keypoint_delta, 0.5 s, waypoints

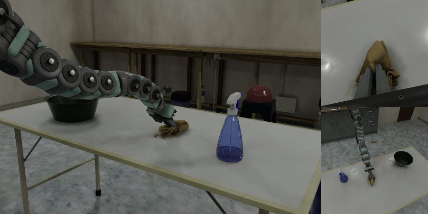R 54 419 1283, 40 71 58, 83 0 -56, 9. Camera 453, 0 25 97, 100 -1 0

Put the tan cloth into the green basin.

R435505492502502497495502502
